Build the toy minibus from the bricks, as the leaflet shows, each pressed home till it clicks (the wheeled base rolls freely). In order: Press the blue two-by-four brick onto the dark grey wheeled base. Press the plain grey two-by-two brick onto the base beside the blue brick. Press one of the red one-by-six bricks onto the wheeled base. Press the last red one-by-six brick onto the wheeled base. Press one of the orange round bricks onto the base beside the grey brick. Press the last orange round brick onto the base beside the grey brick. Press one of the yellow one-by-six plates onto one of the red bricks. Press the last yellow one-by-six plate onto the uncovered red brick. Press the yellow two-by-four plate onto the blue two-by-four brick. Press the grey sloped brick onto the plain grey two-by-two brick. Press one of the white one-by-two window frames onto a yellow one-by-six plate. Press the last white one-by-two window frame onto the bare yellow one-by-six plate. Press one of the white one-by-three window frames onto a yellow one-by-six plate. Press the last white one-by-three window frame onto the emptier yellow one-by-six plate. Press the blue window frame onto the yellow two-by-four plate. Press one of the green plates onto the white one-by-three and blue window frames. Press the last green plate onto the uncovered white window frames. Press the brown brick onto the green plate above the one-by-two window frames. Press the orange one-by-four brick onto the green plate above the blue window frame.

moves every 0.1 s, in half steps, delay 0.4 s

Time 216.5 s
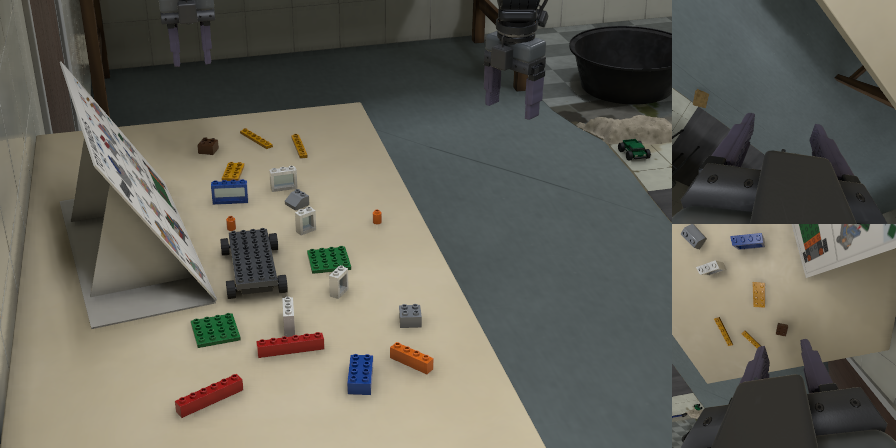C530 R428683713500600500401500486045e363608772 L570697681500600500432500573077e531621756

B509506487
B509506486
B509505486
B509505486
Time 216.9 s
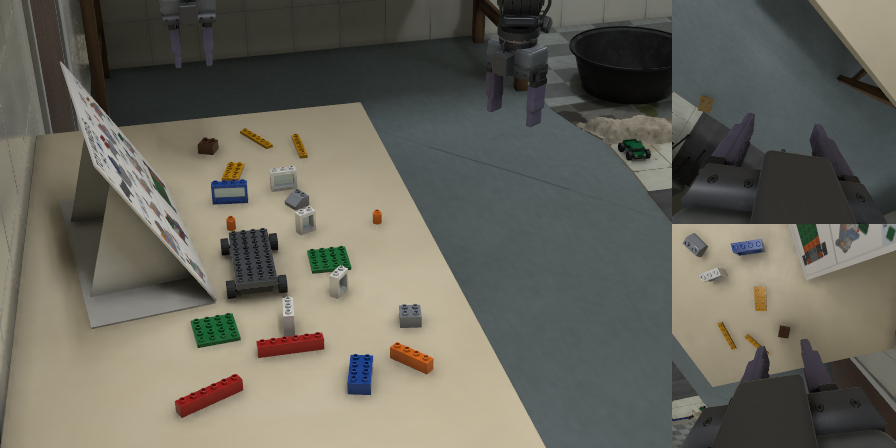C530 R428683711500600500401500490045e366608773 L569697673500600500435500576077e534621750

B509506486
B509506486
B508505487
B508505488
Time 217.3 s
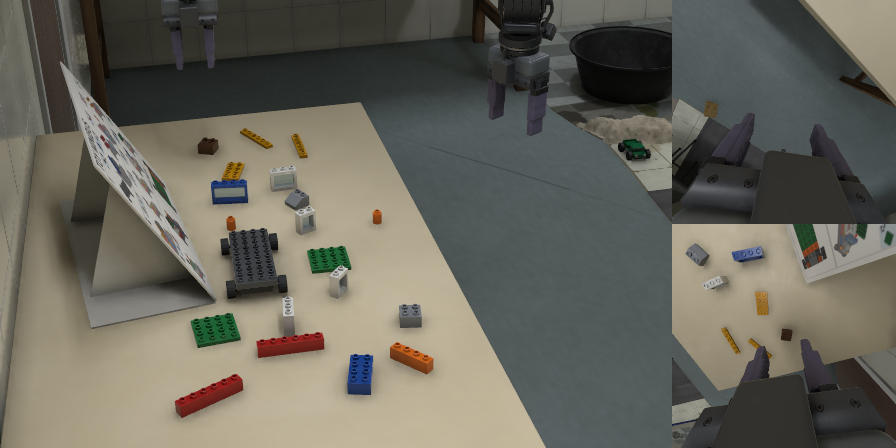C530 R429683708500600500400500494045e369608773 L568697665500600500438500579077e536621743

B508505488
B508505488
B507504489
R500500500 B506504490
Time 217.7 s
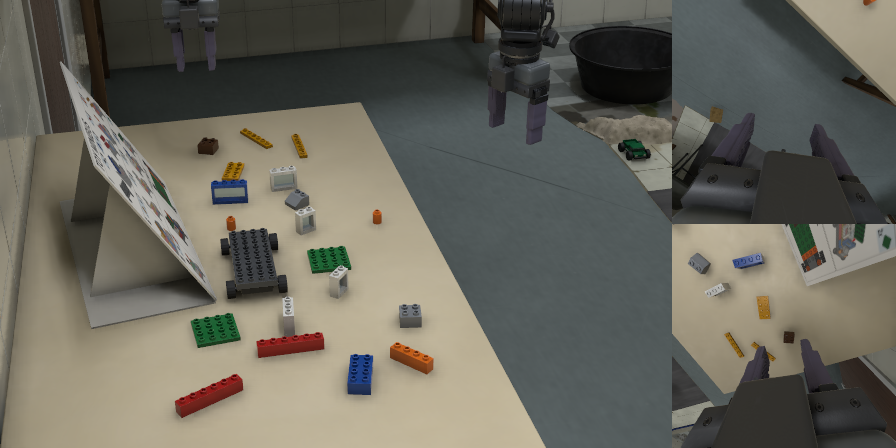C530 R430683706500600500400500498045e373608773 L567697657500600500441500581077e538621736

B506503491
B506503492
B505503493
B504503494
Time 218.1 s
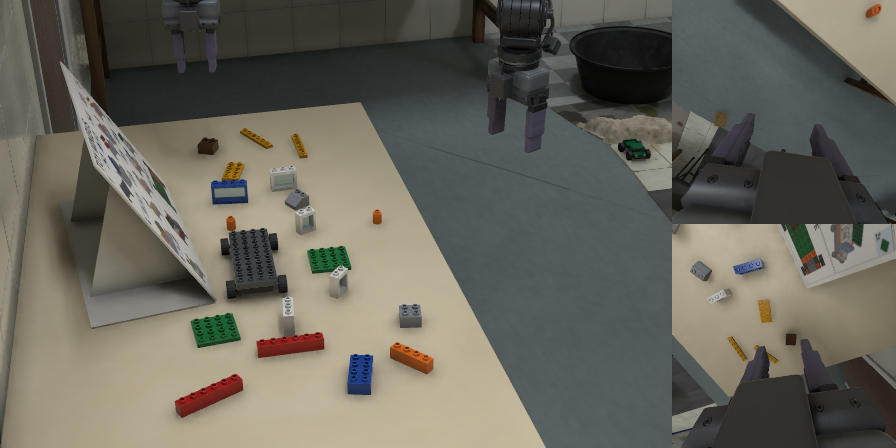C530 R431683704500600500400500502045e376608773 L566697650500600500444500583077e540621730

B503502495
B502501496
B501501497
hold
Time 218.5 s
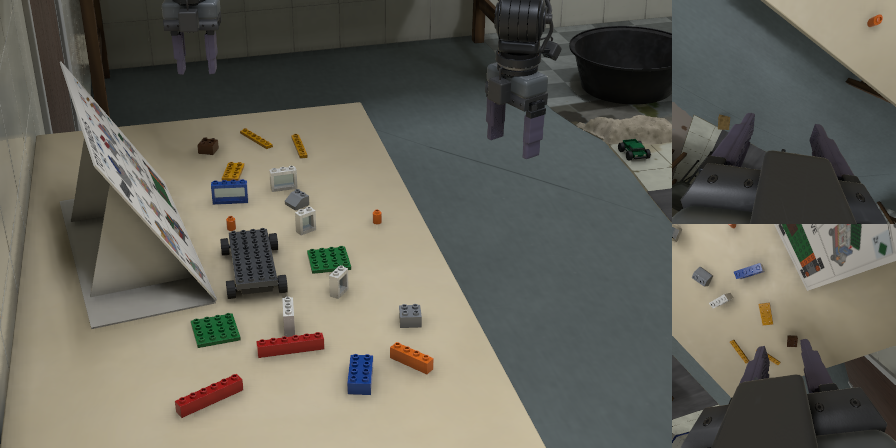C530 R431683702500600500400500504045e378608773 L565697645500600500447500585077e541621726

hold
hold
hold
hold
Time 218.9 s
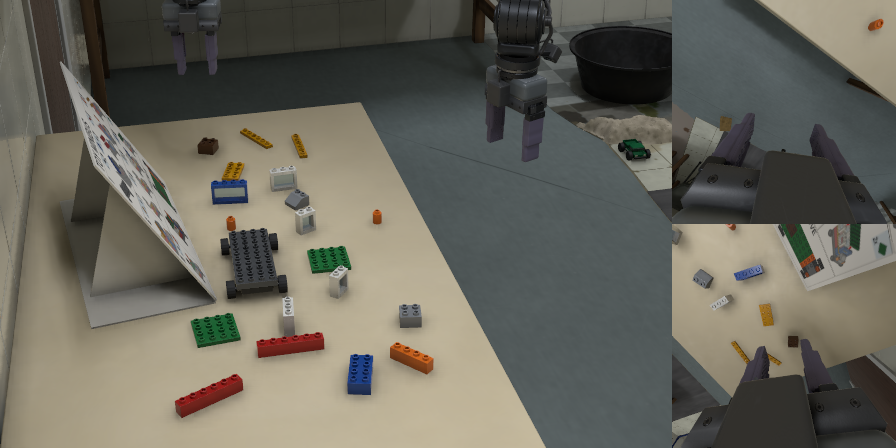C530 R431683702500600500400500506045e379608773 L564697643500600500448500585077e541621724

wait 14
B501502496
B503505488
B505509478
B507513469
B509516461
B511519453
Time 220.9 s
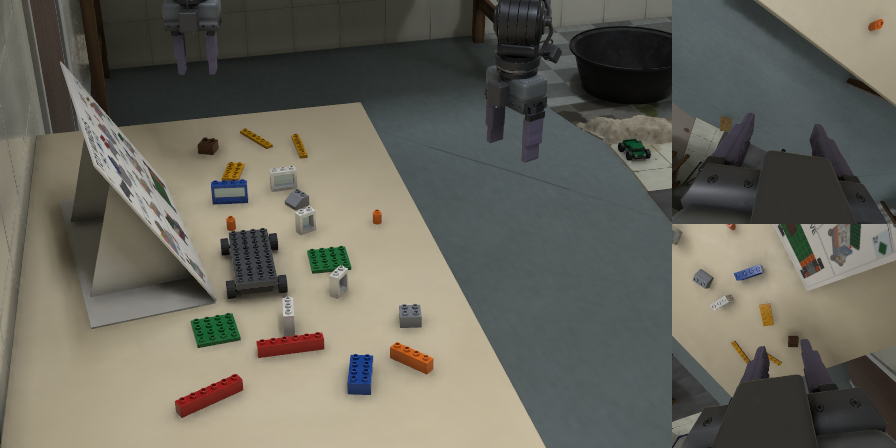C530 R431683702500600500400500506045e380608773 L564697642500600500448500585077e542621724

B513522445
B515525438
B516527433
B517529429
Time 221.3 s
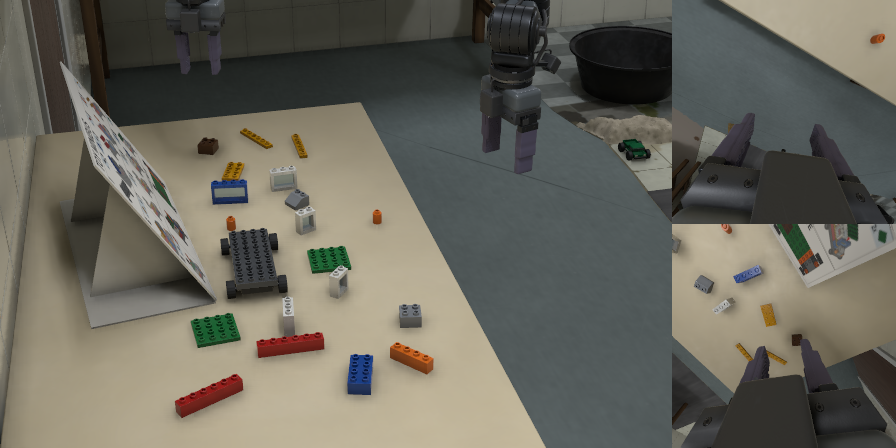C530 R433683702500600500401500515045e388608778 L560697631500600500456500590077e545621714

B518530425
B519531422
B520531420
B520532420
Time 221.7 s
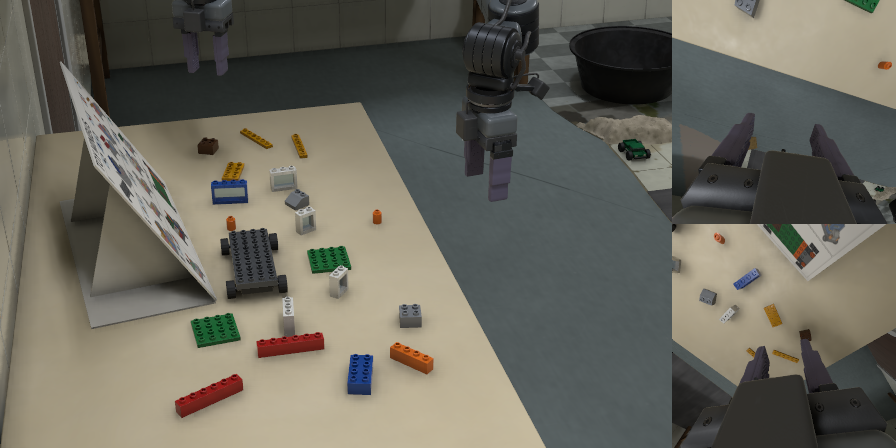C530 R436683702500600500406500533045e406608785 L548697608500600500473500596077e548621693

B520532421
B519531422
B518529426
B517528430
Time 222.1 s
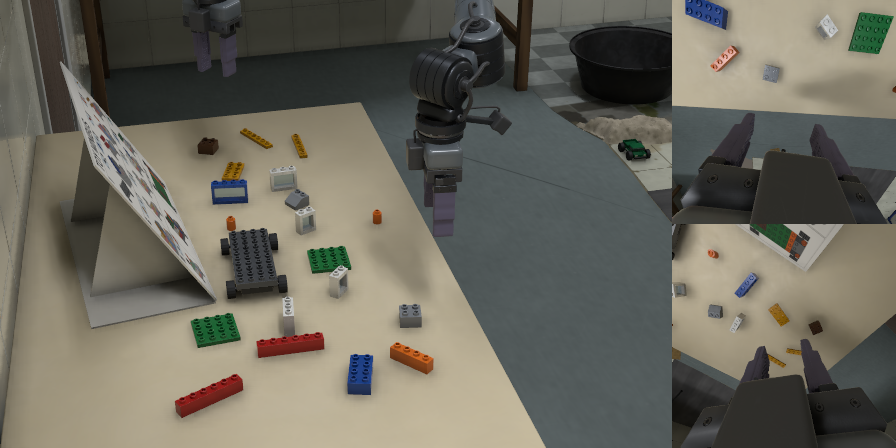C530 R440683701500600500416500554045e431608789 L526697584500600500497500600077e547621666

B516526434
B514524440
B512521447
B511519455
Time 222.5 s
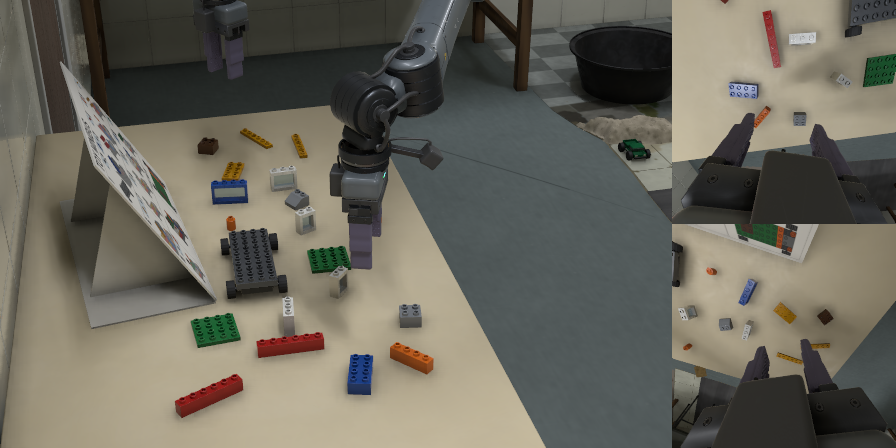C530 R444683699500600500431500573045e455608787 L500697565500600500521500598077e539621640

B509515463
B506512471
B504508480
B502504490
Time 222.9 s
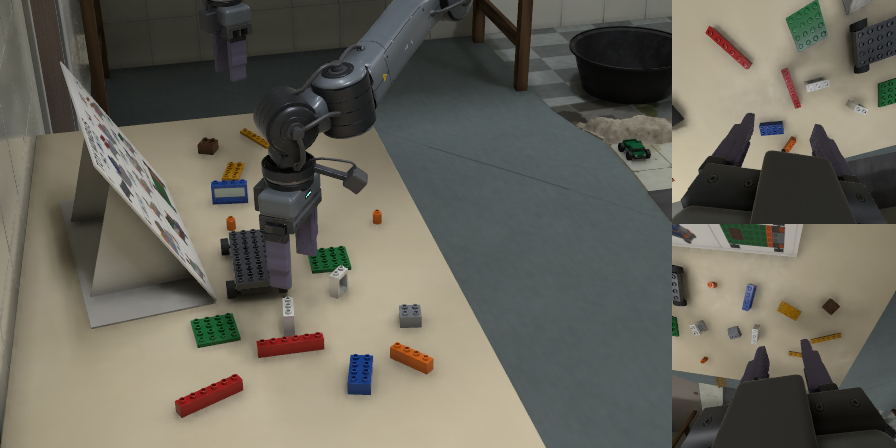C530 R447683697500600500446500584045e474608781 L476697555500600500539500592077e529621621

hold
hold
hold
hold
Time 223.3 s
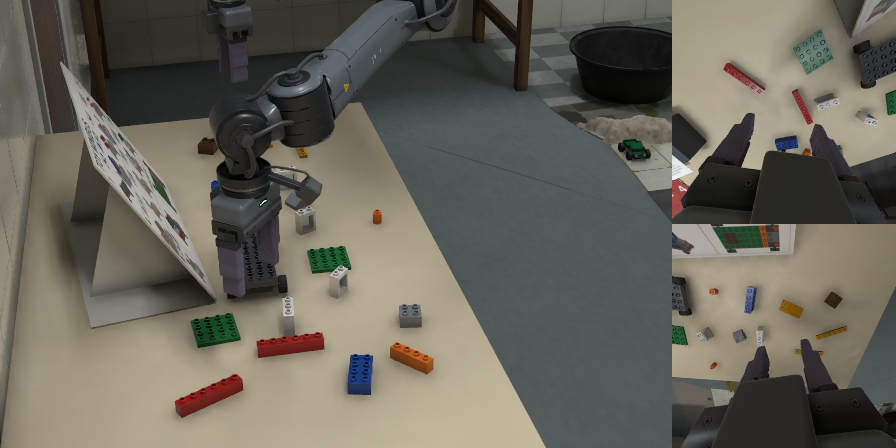C530 R448683696500600500454500589045e483608777 L464697551500600500547500588077e523621612

hold
R500510500e500510500 L500510500e500510500
R500524500e500524500 L500524500e500524500
R500538500e498536501 L500538500e502536499
R500548500e496542501 L500550500e502540496
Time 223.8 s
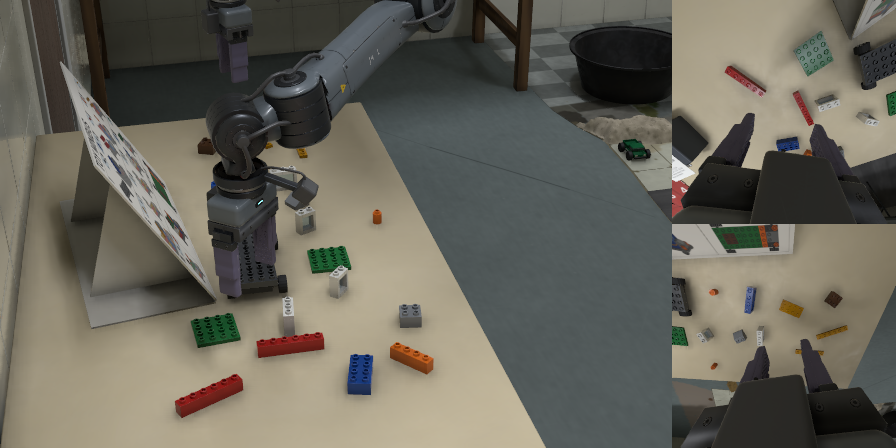C530 R448683696500600500455500589045e483608777 L464697551500600500547500588077e522621612

R500550500e496544501 L500552500e502540496
R500546500e497542500 L500544500e500540497
R500540500e500540500 L500538500e500540500
R500538500e503540500 L500538500e500540500
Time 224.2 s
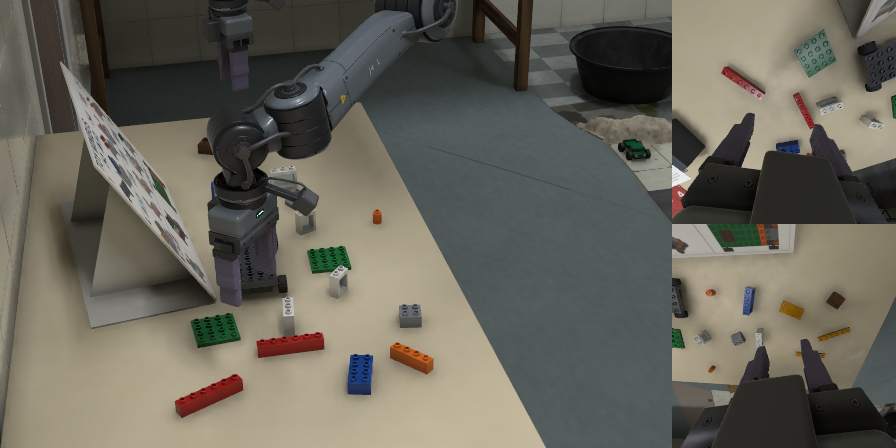C530 R448688696500600500455500589045e483613777 L463702551500600500547500588077e523625612

R500538500e503540500 L500538500e500540500
R502532499e504540499 L500532500e498542504
R500516500e506528501 L500516500e496532508
hold
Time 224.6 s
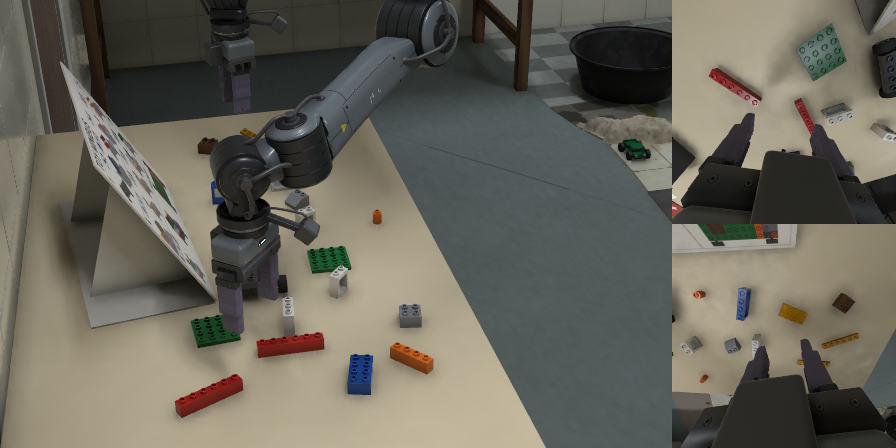C530 R448699696500600500455500589045e482622777 L464712551500600500547500588077e523634611

hold
hold
hold
L513502498500496500500
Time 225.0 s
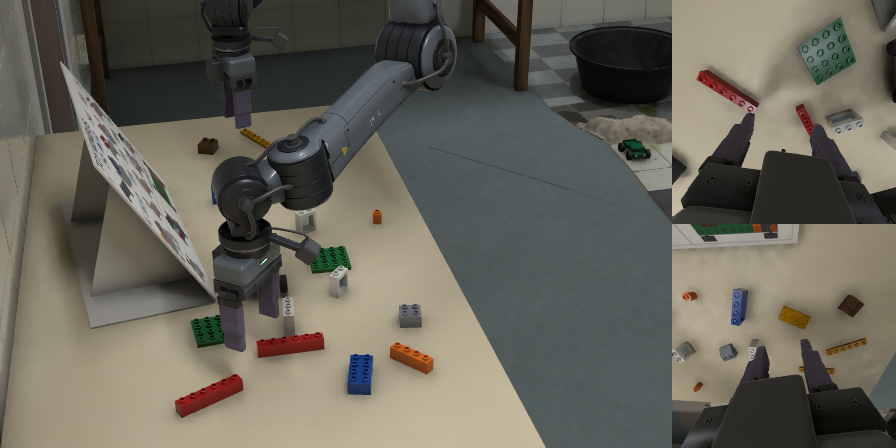C530 R448705696500600500455500589045e483630777 L464719551500600500547500588077e522643612

L530500493500490500500
L555500486500482500500
L577502482500476500500
L592502478500472500500
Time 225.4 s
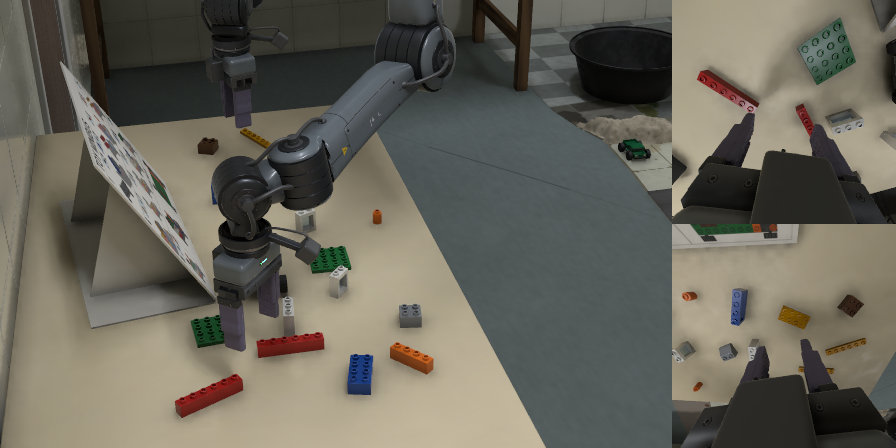C530 R448705696500600500455500589045e483630777 L464718551500600500547500588077e522643612

L598502476500468500500
L595500476500468500500
L586500480499472498500
L562500486499480498500
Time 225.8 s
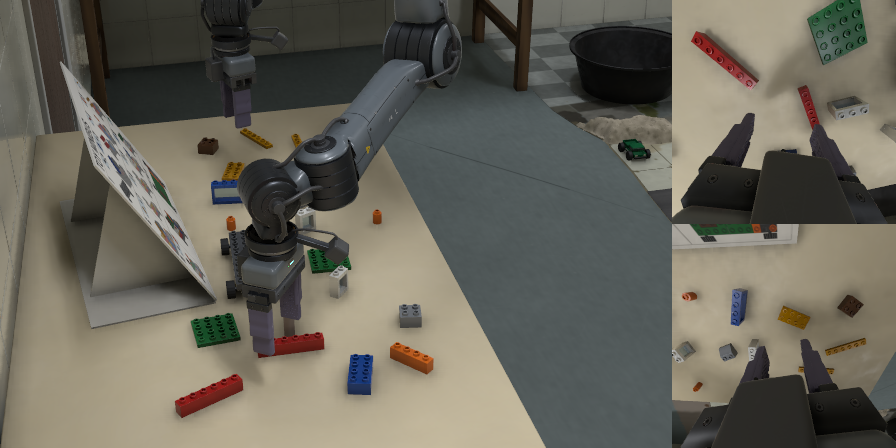C530 R448705696500600500455500589045e483630777 L475719549500600500536500593077e526643616

L536500491500488500500
L515500494
hold
L500500500
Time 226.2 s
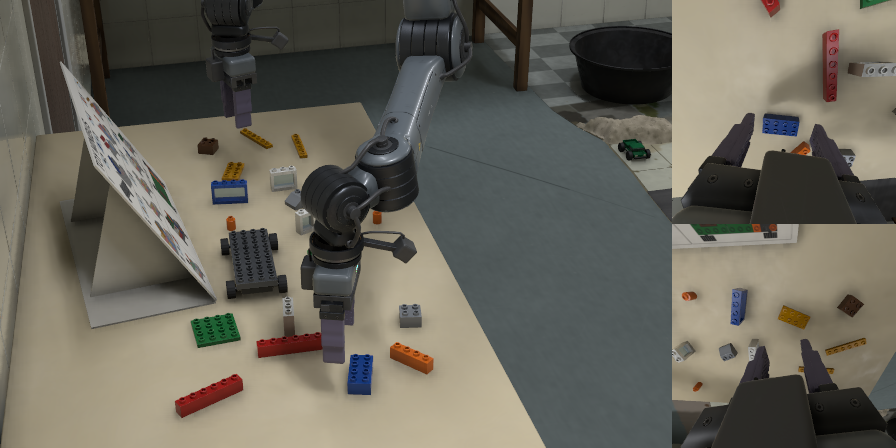C530 R448705696500600500455500589045e483630777 L495719544500600500513500599077e530643621

hold
L498502501
L498514501
L500528503
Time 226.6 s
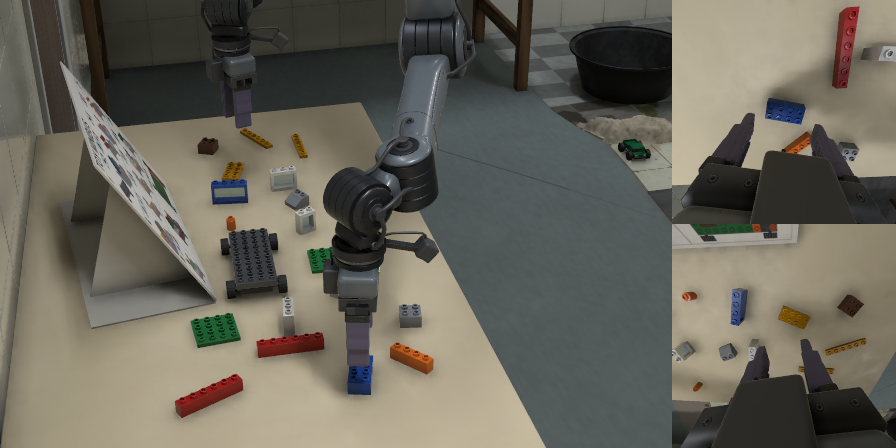C530 R448705696500600500455500589045e483630777 L500719542500600500508500600077e530643621

L501544502500500497500
L500554503
L500546500
L500534500
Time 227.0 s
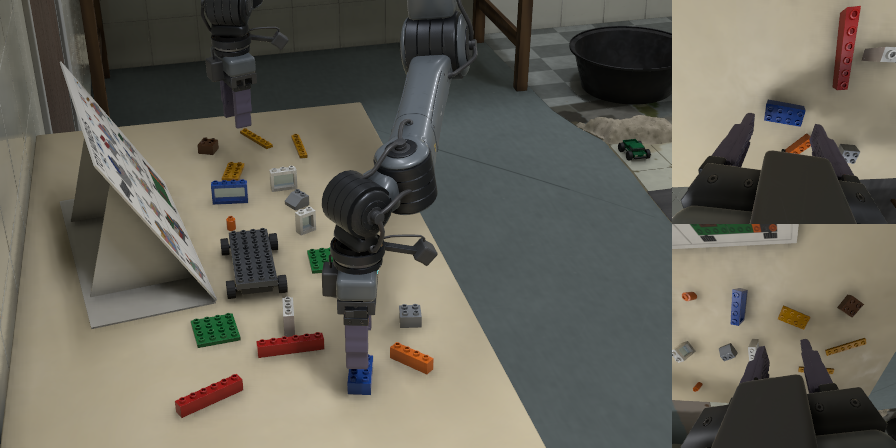C530 R448705696500600500455500589045e483630777 L500721542500600500508500600077e531643621

L500518500
hold
hold
L500500500500500500473
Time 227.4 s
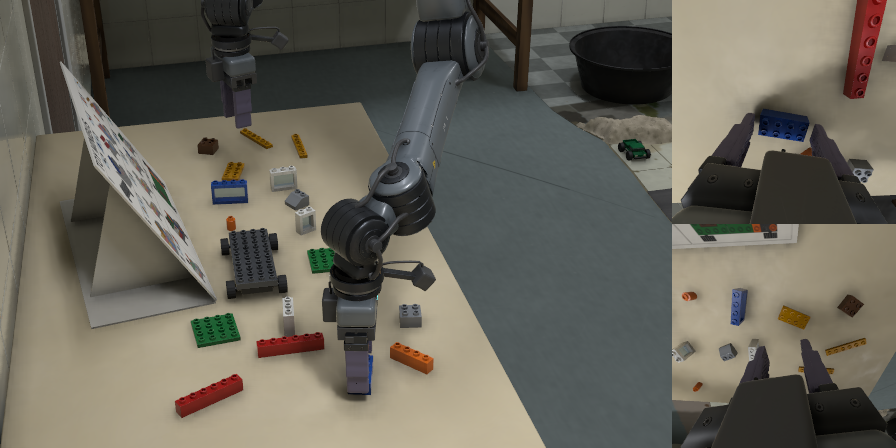C530 R448705696500600500455500589045e483630777 L500731543501600500508500600077e535642616

hold
hold
hold
hold
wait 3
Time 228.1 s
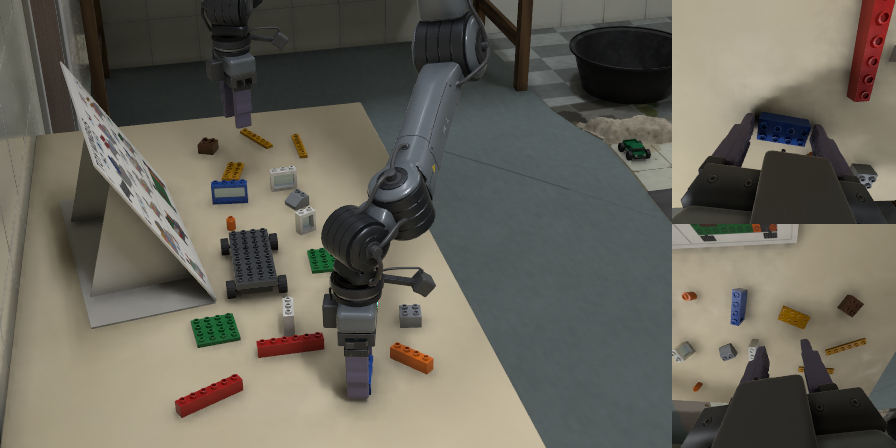C530 R448705696500600500455500589045e483630777 L500732543501600500508500600077e535642615

L500488500
L500472503
L492450513
L487436525501502502500
L481448534501510502500
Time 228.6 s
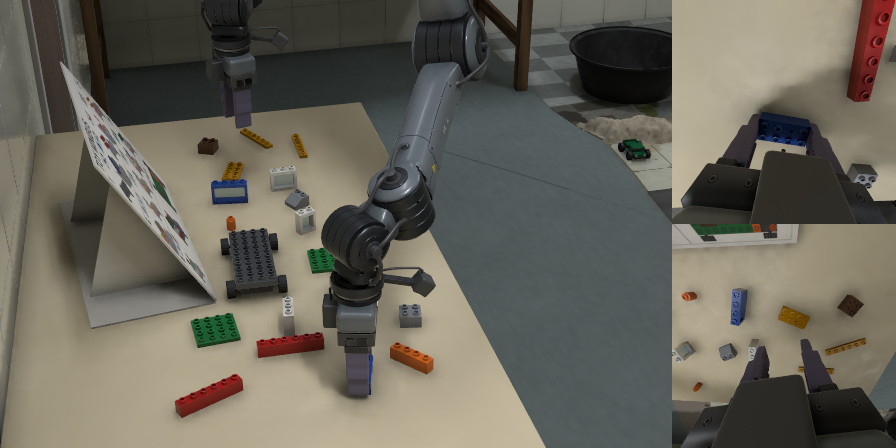C530 R448705696500600500455500589045e483630777 L500732543501600500508500600063e535642615

L477468542500520500500
L473484548500530500500
R500500500 L471494555500536500500
L465500564502536499500
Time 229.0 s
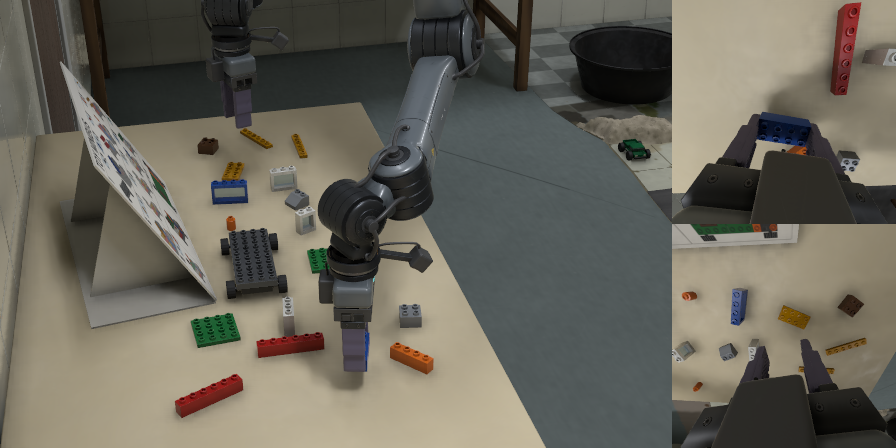C530 R448705696500600500455500589045e483630777 L498722546500600500509500600063e533643622

L461502572502536499500
L458502574500538500500
L458502574501538502500
L460502573501536502500
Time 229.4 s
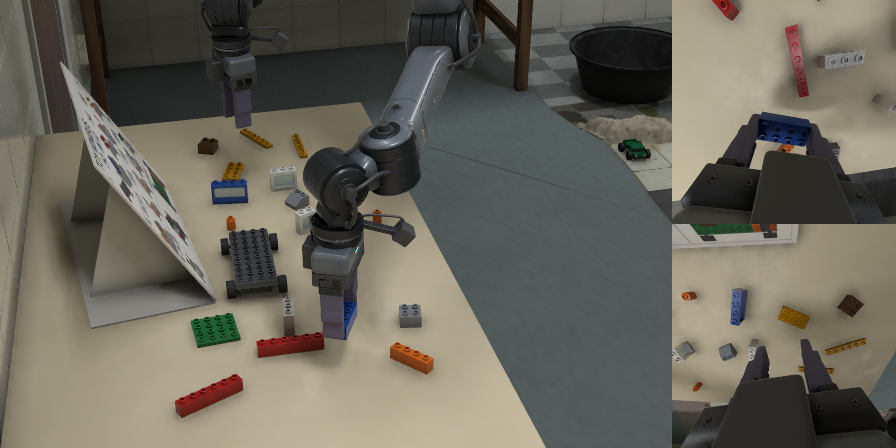C530 R448705696500600500455500589045e483630777 L493717556500600500529500596063e534643629

L458502574501536502500
L458502574500536500500
L458500574500536500500
L458500574501536502500
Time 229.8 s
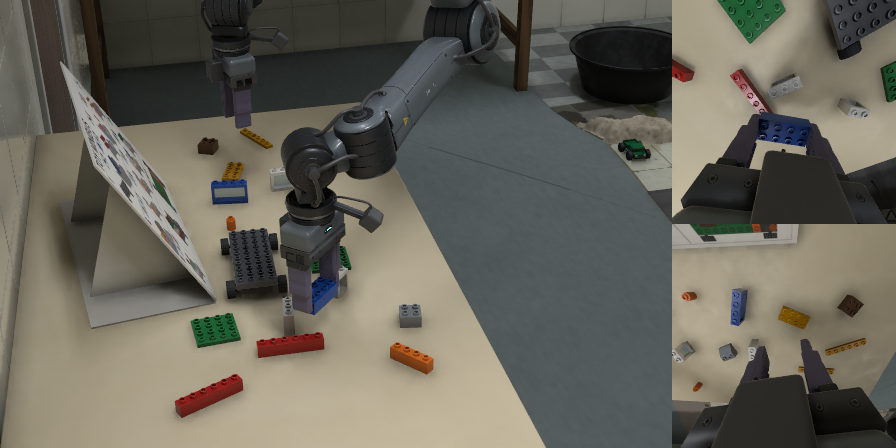C530 R448705696500600500455500589045e483630777 L484718572501600500555500584063e542641631

L460502576503536500500
L460502573502536499500
L460502573500536500500
L458502574501536502500
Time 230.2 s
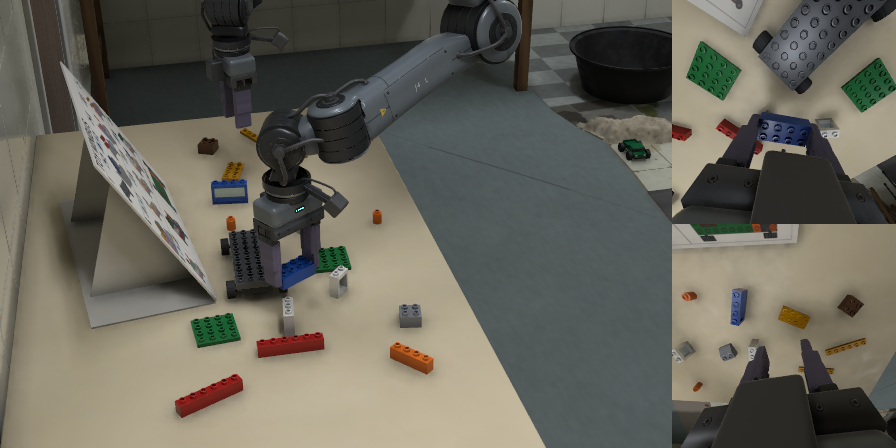C530 R448705696500600500455500589045e483630777 L475718588501600499576500565063e548639627

L460502573501536502500
L464502562500532500500
L472504549500528500500
L481512532503516500500
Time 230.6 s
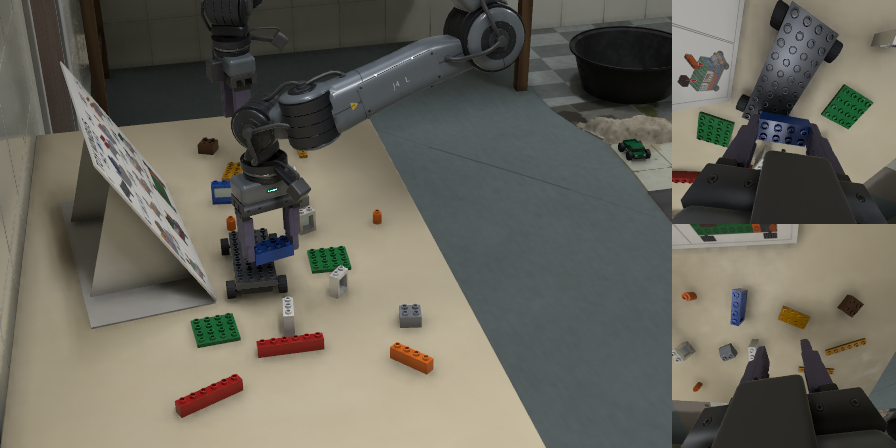C530 R448705696500600500455500589045e483630777 L466718605501600500591500542063e548639620

L492518516e489502496
L498512507500500500500e498500497
hold
hold
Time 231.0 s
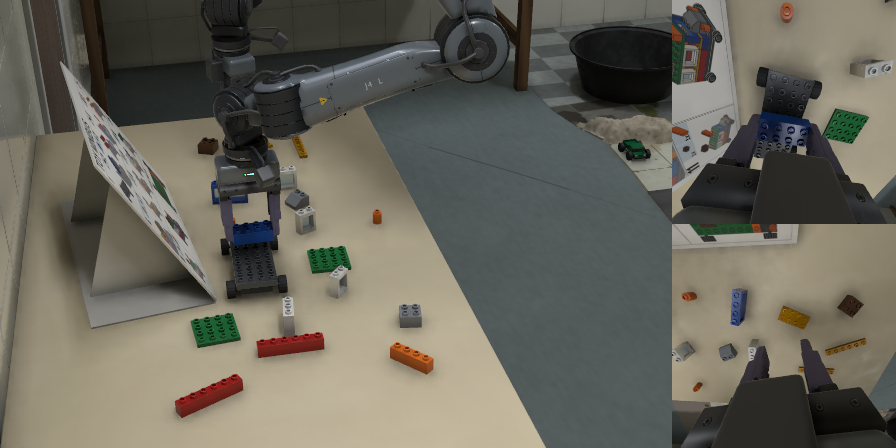C530 R448705696500600500455500589045e483630777 L458719620500600500599500516063e541641614

hold
L501506502
L502510503
L501508502
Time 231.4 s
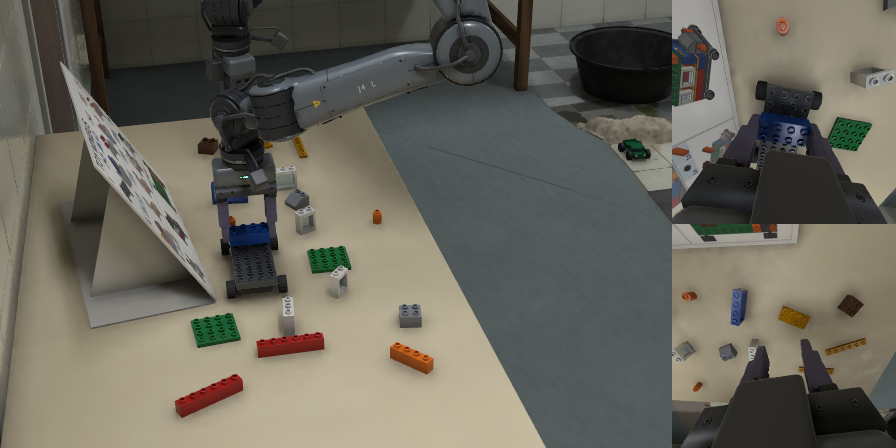C530 R448705696500600500455500589045e483630777 L457722621501600500599500516063e540641613

L500506500
L500506500
L500508500
L503512500
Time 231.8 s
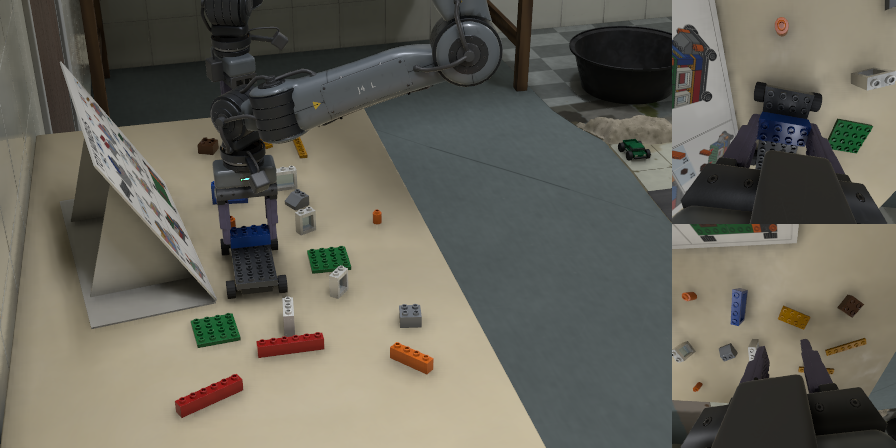C530 R448705696500600500455500589045e483630777 L458723622501600500599499516063e540641613

L506518501
L508524501502500499500
L510528503
L511526504500500497500
